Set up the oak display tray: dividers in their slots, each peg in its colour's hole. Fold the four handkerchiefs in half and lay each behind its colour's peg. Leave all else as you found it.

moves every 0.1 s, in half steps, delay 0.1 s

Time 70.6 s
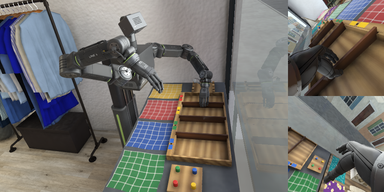C529 R492590429500600500590500457081t513490603i518589604m503590605r489590602l476588586e404568465 L572698549499600501537500593028t512482604i518440605m503441605r490440602l477439592e563630636

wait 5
Ri501500500r500493501l500499501
Rm501500500r500468497l501483506
Ri502500500m502500500r501447475l505457499
Rr502456458l506448476
Rr501479463l504466460
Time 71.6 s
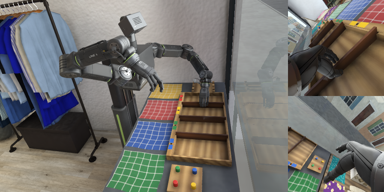C529 R492590429500600500590500457081t513490603i520589604m505590605r491537578l481543583e404568465 L572698549499600501537500593028t512481604i518441605m503441605r490440602l477439592e563630636

Rr500498480
Rr500500492l500501485
Rr501500496l500501496
R502506501500498500500t500501500i500499500m500499500r501500498 L499494502
R508522499500494500500r500500498l500500499 L499486502
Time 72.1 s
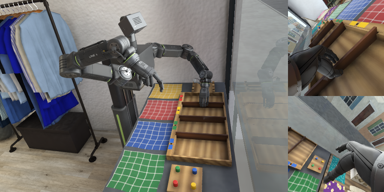C529 R492591429500600500591500458081t513490603i520588604m505589605r492534557l482533551e404569465 L572698549499600501537500593028t512481604i518441605m503441605r490440602l477439592e563630636

R514538495500490500500t500504501i500498501m500497500r500500499 L499476502
R520550492500488500500t500501501i500499501m500498500 L499468502
R521558491498484499500t500502501i500497501m500497500 L499462502
R524566490498484499500 L499460502
R527572490498482499500t500503501i500498500m500499500e516530467 L499458502
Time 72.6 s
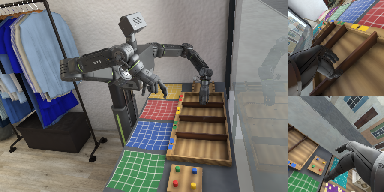C529 R496600427500600500594500466079t513493604i520583606m505586605r492534556l482533550e406573460 L573692549499600501537500593028t512481604i518441605m503441605r490440602l477439592e563627637

R530578489500480500500t500508502i500499500m500496500r500500499l501500499e520532465 L499458502
R534582487500478500500t500501500i500503499m500498500r500499500l501500500 L498460503500498500500i500499500m500499500l500499500
R537586487500478500500t500502499i501502498m500497500r500499500 L498462506
R538588485498478499500t500501499i501503498m500496500r500500501 L501462513500496500500t500501500m500499500r500499500l500499500e499478512
R541592485498478499500t500502499i500502498r500501500 L503464520500496500500m500499500
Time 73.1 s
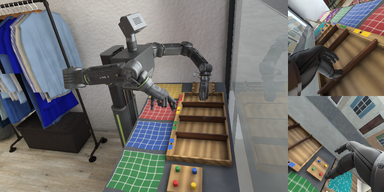C529 R503617424500600500598500480070t513498605i520580607m505582605r492533556l482533550e410581453 L573684549500600501536500593029t512482604i518440605m503440605r490440602l477438592e563624639

R542594483498478499500t500503500i500503498m500496500 L505466531500496500500t500502500i500499500m500498500r500498500l499498500
R544596483500478500500i500503498 L507468542500496500500t500501500m500499500
R546598484500476500500t500504501i500505499 L508470550500496500500t500501500i500498500m500499500r500498500
R547598482500476500500t500517500i500499500m500493500r500500498l500500499 L511470557500496500500m500499500l500499500
R546598481498476499500t500504500i500503498m500496500r500499500l499500500 L513472564500496500500t500502500i500498500m500498500l500499500
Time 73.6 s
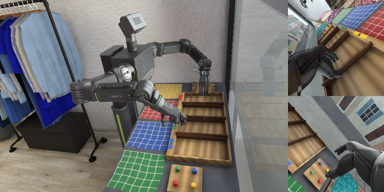C529 R512636421500600501600500496061t513505605i519581607m505576605r492534555l482533550e419596443 L574678557500600500533500594033t512483604i518438605m503438605r490437602l477436592e560620647

R546598481498478499500i500496498l500500501 L514474569500496500500m500499500
R543598482498478499500t500497500i501493499m500498500r500500501l500500501 L515474575500494500500m500499500r500499500l500498500
R542598483498478499500t500502500i500502500 L517476576m500499500l500499500
R539596486498478499500t500514499i500499501m500493499r500501499l500500498 L515476575500496500500t500502500i500499500r500498500l500499500
R538594488497476500500t500502500i500497500m500498500r499500500l500500499 L516478573500496500500m500499500l500499500
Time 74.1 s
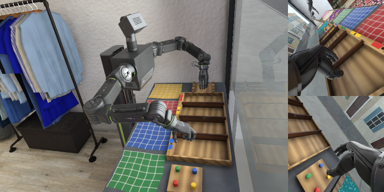C529 R521656416500600501599500511051t513511605i520579606m505570605r492534555l482533550e430619439 L577673571500600500530500595036t512485604i518436605m503436605r490436602l477434592e553617657

R534592490497478500500t500499499i500491499m500498500 L516478571500496500500i500498500m500499500
R529590491499478502500t500499500i500499500 L514480567500496500500m500499500l500499500
R525586493500480500500t500511498i500501500m500494499r500500499l501500499 L513480561500496500500m500499500r500499500l500499500
R520582492498482499500t500501500i500498500m500498500r501500500l501500501 L512480555
R516576494498486499500 L511482550
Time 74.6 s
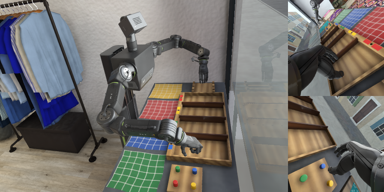C529 R527674414500600501597500526039t513517604i520573606m505565605r491534555l482533549e440634440 L581669584500600500527500596039t512486604i518435605m503435605r490434602l477433592e546614665

R514572495498488499500m500501501l500500501 L510484547
R511566498t500499500i500496499m500499500 L510486541
R508560499500492500500i500496500m500499500 L509488539
R506546499t500506500i500498500m500497500l500500499 L506490529
R503528500t500500501i500498500m501500500l500501500
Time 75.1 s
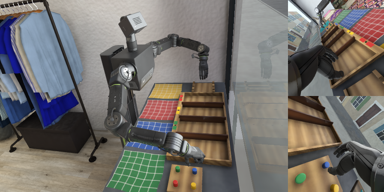C529 R530688413500600501595500533039t513514604i520567605m505565605r492533555l482533550e446641442 L583666592500600500527500596039t512486604i518435605m503435605r490434602l477433592e542613668

Rt500499500m500501500l501500500
Rm500501500l500500501
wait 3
Rl500500499
R496498502
hold
hold
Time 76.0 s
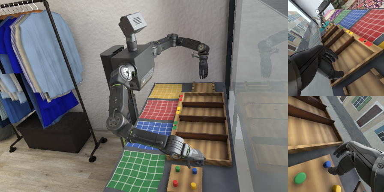C529 R530689413500600500594500533040t513513604i520566605m505566605r492533555l482533550e446641442 L583666593500600500527500596039t512486604i518435605m503435605r490434602l477433592e542612668

R497498500
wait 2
R499506502i500499500
R497514500t500501500i500498500m500498500
R497524500t500504500
R497530500t500502500
